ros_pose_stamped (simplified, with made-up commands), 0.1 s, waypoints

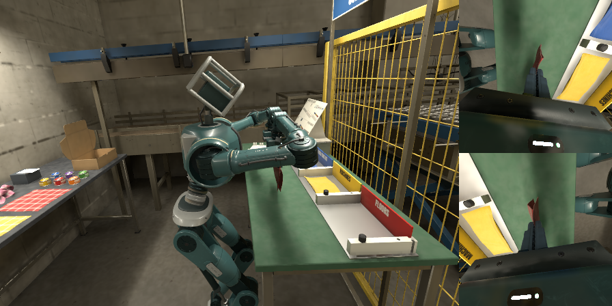R 329 4 171, 0 0 -100, -100 1 0, 2. L 332 177 171, 0 1 -100, 100 -1 0, 2. Base. Camera 155 -997 559, -5 95 -30, 100 3 -7
right_pose: {position: {x: 0.3292, y: 0.0038, z: 0.1710}, orientation: {x: 0.705, y: -0.709, z: 0.000, w: 0.003}}
right_gripper: {position: 0.0022}
left_pose: {position: {x: 0.3315, y: 0.1773, z: 0.1714}, orientation: {x: -0.709, y: -0.705, z: -0.001, w: 0.004}}
left_gripper: {position: 0.0022}
base: {forward: 0.0000, left: 0.0000, turn_left: 0.000}

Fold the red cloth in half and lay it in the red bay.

right_pose: {position: {x: 0.3292, y: 0.0038, z: 0.1755}, orientation: {x: 0.708, y: -0.706, z: 0.004, w: 0.001}}
right_gripper: {position: 0.0000}
left_pose: {position: {x: 0.3315, y: 0.1777, z: 0.1764}, orientation: {x: -0.709, y: -0.705, z: 0.000, w: 0.004}}
left_gripper: {position: 0.0000}
base: {forward: 0.0000, left: -0.0004, turn_left: 0.000}
